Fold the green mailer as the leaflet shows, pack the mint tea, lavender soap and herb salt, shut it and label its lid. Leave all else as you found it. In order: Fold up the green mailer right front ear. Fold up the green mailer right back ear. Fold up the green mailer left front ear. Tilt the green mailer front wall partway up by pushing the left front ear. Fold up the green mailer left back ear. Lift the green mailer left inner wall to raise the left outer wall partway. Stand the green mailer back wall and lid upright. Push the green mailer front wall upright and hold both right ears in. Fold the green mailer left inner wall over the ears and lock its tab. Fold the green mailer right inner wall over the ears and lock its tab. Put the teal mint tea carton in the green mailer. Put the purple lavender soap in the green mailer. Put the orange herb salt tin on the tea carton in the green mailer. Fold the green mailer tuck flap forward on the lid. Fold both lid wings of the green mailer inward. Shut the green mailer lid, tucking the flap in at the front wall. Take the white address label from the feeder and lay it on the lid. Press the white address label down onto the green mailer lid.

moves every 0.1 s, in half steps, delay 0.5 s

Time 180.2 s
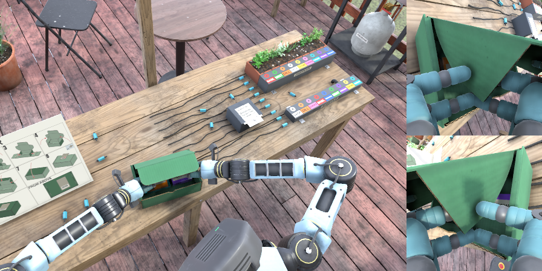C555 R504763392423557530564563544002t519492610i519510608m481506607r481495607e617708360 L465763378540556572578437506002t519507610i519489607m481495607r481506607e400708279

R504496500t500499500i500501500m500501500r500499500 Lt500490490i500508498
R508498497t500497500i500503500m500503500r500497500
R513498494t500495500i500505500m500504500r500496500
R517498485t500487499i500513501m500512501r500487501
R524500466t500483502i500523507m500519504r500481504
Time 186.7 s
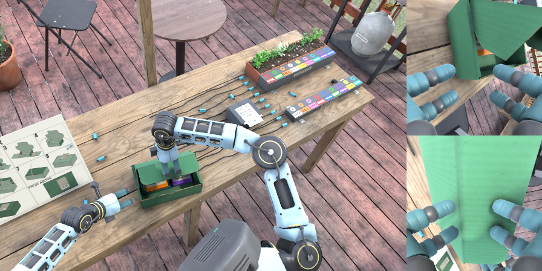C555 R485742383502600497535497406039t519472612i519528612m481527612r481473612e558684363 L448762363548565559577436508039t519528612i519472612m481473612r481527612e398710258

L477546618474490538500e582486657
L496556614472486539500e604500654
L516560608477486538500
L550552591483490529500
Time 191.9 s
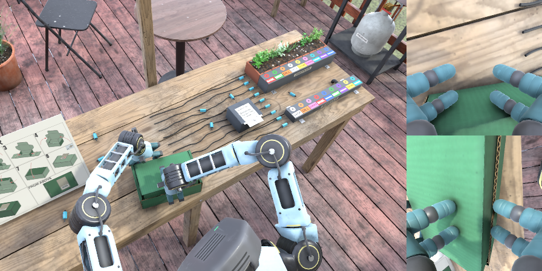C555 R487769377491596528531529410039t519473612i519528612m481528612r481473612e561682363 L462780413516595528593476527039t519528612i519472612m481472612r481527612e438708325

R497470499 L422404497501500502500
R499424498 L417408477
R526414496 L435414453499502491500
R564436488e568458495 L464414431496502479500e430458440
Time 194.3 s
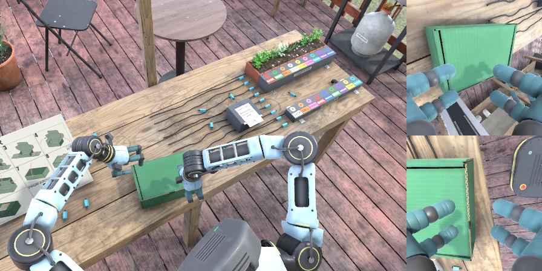C555 R504761373496599513532514406040t519472612i519528612m481528612r481472613e578679364 L456748387553582521578443525039t519528612i519472612m481472612r481527612e411698300

Rt500475509i500528510m500527510r500473510
Rt500487503
Rt500493500i500508500m500508500r500492500
Ri500503500m500504500r500496500
hold
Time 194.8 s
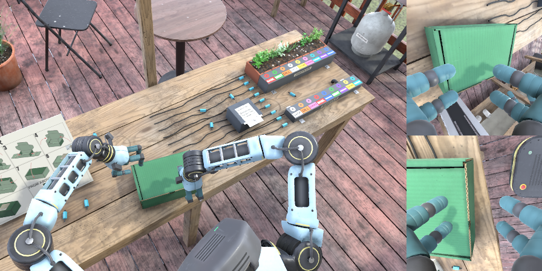C555 R504761373496599513532514406070t519456626i519542625m481543625r481458625e578679364 L456748387553582521578443525039t519528612i519472612m481472612r481527612e411698300

R518500514507498503500t500512500i500487500m500488500r500512500
R550504542517496508500i500487500m500488500r500512500
R579508566525494513500t500512500i500488500m500489500r500511500
R595510577531494516500t500511499i500489499m500490499r500510499e614522490
R599510579531492516500t500511500i500488500m500489500r500510500e628552490
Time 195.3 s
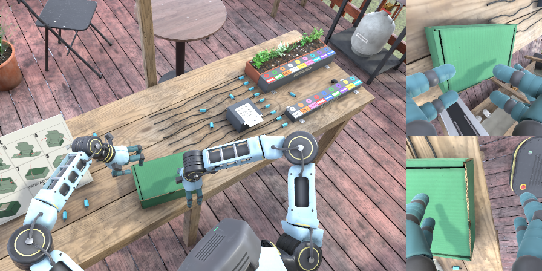C555 R504761373496599513532514406112t519435631i519565631m481565631r481435631e578679364 L456748387553582521578443525039t519528612i519472612m481472612r481527612e411698300

R597510579533492515500t500512500i500488500m500489500r500511500e635580486
R596510582533494515500t500512500i500488500m500488500r500511500e635600474
R597512583536494515500t500512500i500488500m500489500r500511500e623600459
R600512584536494515500t500512500i500488500m500489500r500511500e617594441
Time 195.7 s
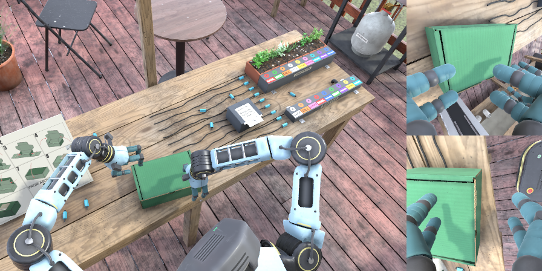C555 R510761379492597521533522408091t519447631i519554631m481555631r481445632e586679363 L456748387553582521578443525039t519528612i519472612m481472612r481527612e411698300

R600512584536494515500t500512500i500488500m500488500r500511500e601584432
R600512584535494514500t500505500i500489500m500488500r500512500
R600510584535494514500t500505500i500495500m500490500r500511500
R600512584535494514500t500503500i500495500m500494500r500506500
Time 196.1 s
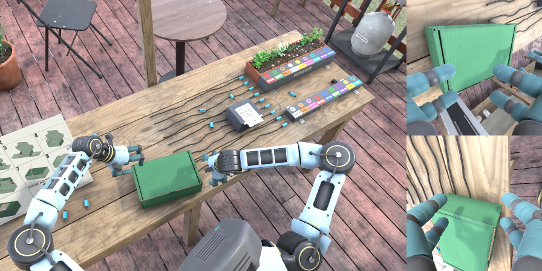C555 R527763394480591538534542416064t519460631i519541631m481543631r481457632e610690361 L457748387553582521578443525039t519528612i519472612m481472612r481527612e411698300

R600512584536494515500i500497499m500497499r500503499
R600512584536494515500t500506499i500490498m500491498r500509498
R600512584536494515500t500501500i500499500m500499500r500502500
R598512585533494515500
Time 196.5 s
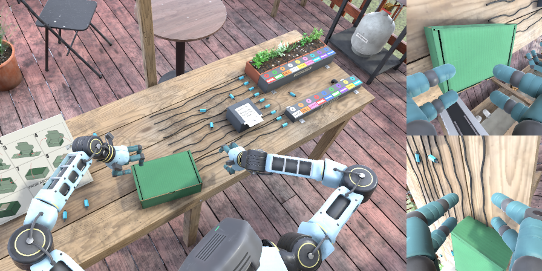C555 R543765409470579554532561428037t519474631i519528631m481530631r481469632e629705350 L457748387553582521578443525039t519528612i519472612m481472612r481527612e411698300

R598510585534494516500
R584508582530496514500e491510515
R553510573522496510500t500499500r500499500e484522527 Le499506503
R524514565516496507500e476532536 Le499506503
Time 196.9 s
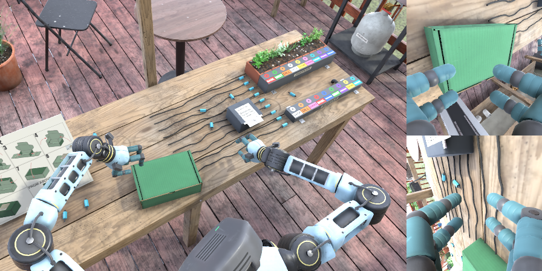C555 R560767424461563567529577443028t519478631i519522631m481523631r481477631e637712338 L457748387553582521578443525039t519528612i519472612m481472612r481527612e411698300

R511516555510498505500
R506510536
R503502517504502502500
R500496504
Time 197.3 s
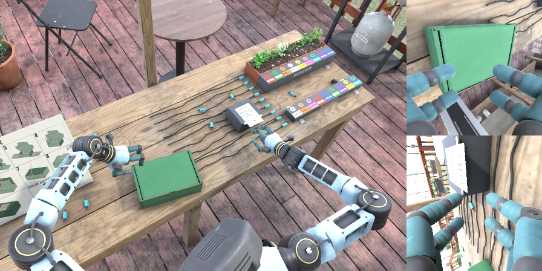C555 R576769440453545576522589461028t519478631i519522631m481523631r481478631e638714337 L457748387553582521578443525039t519528612i519472612m481472612r481527612e411698300

hold
hold
hold
hold
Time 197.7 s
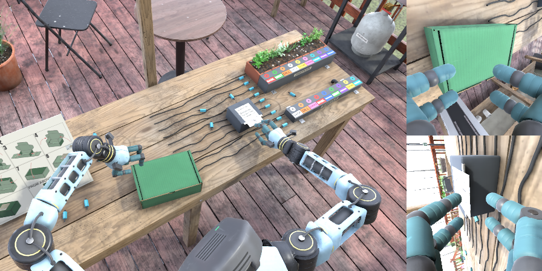C555 R579772450450538578520592468029t519477631i519523631m481523631r481477631e634719342 L457748387553582521578443525039t519528612i519472612m481472612r481527612e411698300

R496498498
hold
R496498498
hold
hold
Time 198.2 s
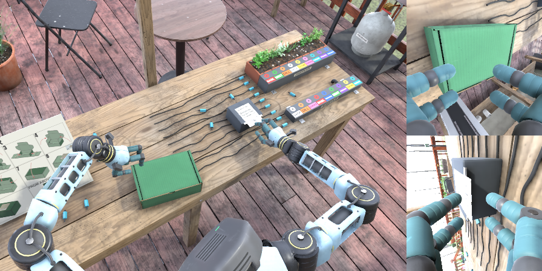C555 R580772450451537578520593468029t519477631i519523631m481523631r481477631e634719342 L457748387553582521578443525039t519528612i519472612m481472612r481527612e411698300

R493500511t500502500i500498500m500497500r500503500
R487502525t500505500i500495500m500495500r500506500
R482502532t500505500m500495500
R483502529t500505500i500495500m500495500r500506500
R487498517t500505500i500495500m500495500r500506500
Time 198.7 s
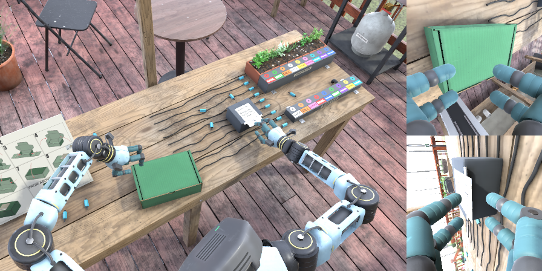C555 R579772451451537578520593468029t519477631i519523631m481523631r481477631e634719343 L457748387553582521578443525039t519528612i519472612m481472612r481527612e411698300

Rt500505500i500495500m500495500r500506500
R497496499t500505500i500495500m500495500r500506500
R499496498t500505500i500495500m500495500r500506500
R499496498t500505500i500495500m500495500r500506500
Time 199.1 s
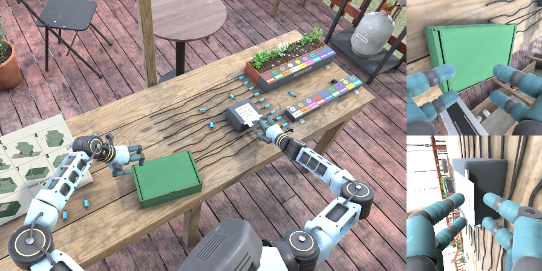C555 R578772454450537578520593468022t519481631i519519631m481519631r481481631e631720346 L457748387553582521578443525039t519528612i519472612m481472612r481527612e411698300

Rt500505500i500495500m500495500r500506500
Rt500505500i500495500m500495500r500505500
Rt500505500i500495500m500494500
Rt500504498i500494498m500494497r500507497
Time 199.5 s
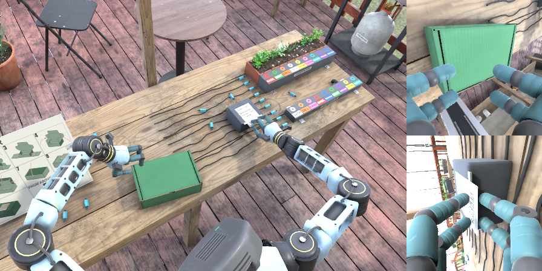C555 R576772457451537578520593468010t519487631i519513631m481513631r481488631e630720348 L457748387553582521578443525039t519528612i519472612m481472612r481527612e411698300

Rt500512493i500481489m500481489r500520488
Rt500519488i500470480m500470480r500531478
R500498496t500521486i500468476m500468476r500534474
R504494491t500520487i500469477m500468477r500533475
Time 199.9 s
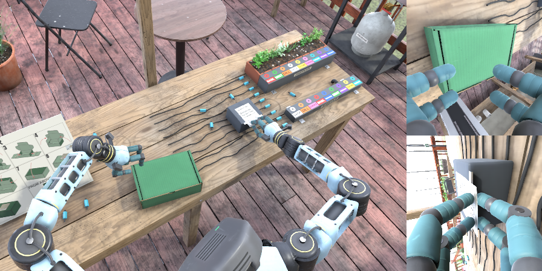C555 R576772457451537578520593468000t519493631i519509631m481509632r481493632e630720348 L457748387553582521578443525039t519528612i519472612m481472612r481527612e411698300

R507490484500502500500t500519488r500532476
R513484475
R518476465502506499500
R521464458503510501500
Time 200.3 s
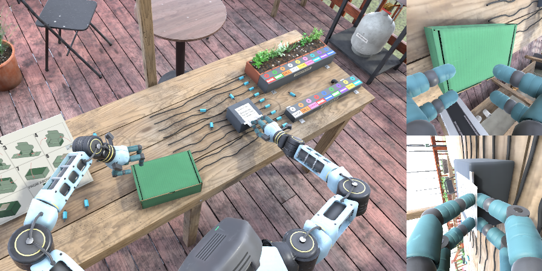C555 R576772457451537579520593468000t519495630i519506631m481506631r481495631e629720348 L457748387553582521578443525039t519528612i519472612m481472612r481527612e411698300

R520452452501512502500
R518436446500514500500
R510422444503516501500
R493418448503514501500
